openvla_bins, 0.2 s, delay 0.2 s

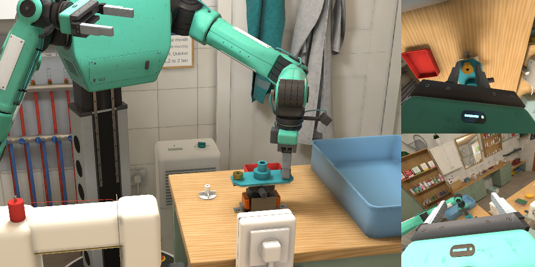R -187 -255 1268, 96 16 -22, -27 51 -82, 110. L 223 95 1453, -1 93 36, -20 36 -91, 36. Base. Camera 733, 0 -93 -37

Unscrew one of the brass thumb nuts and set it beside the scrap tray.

128 128 128 128 128 128 255 128 128 128 127 208 159 83 128 128 128
